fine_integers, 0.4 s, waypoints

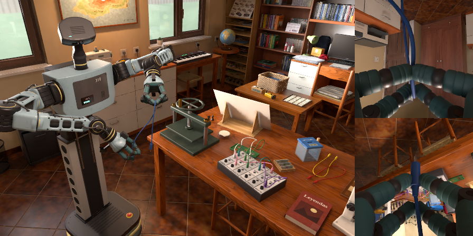R 484 -80 1053, 39 52 -76, -70 70 12, 5, tips 19 -9 131, 19 12 131, -19 5 130, -19 -5 130. L 550 -7 1288, 61 -61 -50, 71 71 0, 0, tips 19 4 109, 19 -7 109, -19 -6 129, -19 7 129. Base. Camera 1195 -704 1730, -54 70 -47, 79 61 0
48359,-7967,105327,-9130,23293,4814,471,1857,-857,13102,1857,1234,13061,-1857,525,13003,-1857,-514,12996,55018,-749,128779,8119,19676,-4720,0,1857,387,10937,1857,-689,10942,-1857,-629,12915,-1857,691,12943,0,0,0

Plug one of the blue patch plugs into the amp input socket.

48427,-7969,105290,-9129,23300,4824,0,1857,731,12311,1857,-1071,11859,-1857,-1517,11790,-1857,1522,11788,55079,-731,128753,8112,19681,-4729,0,1857,-980,9734,1857,1376,8743,-1857,-280,12775,-1857,329,12797,829,-332,191
